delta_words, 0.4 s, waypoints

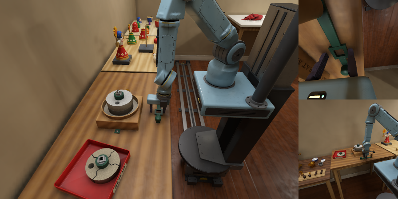R 60 541 565, -1 100 0, 100 1 -9, 53. Base. Camera 557, -1 64 77, 100 2 0

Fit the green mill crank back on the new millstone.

R left 2 down 4 tipaway 0 B500500500
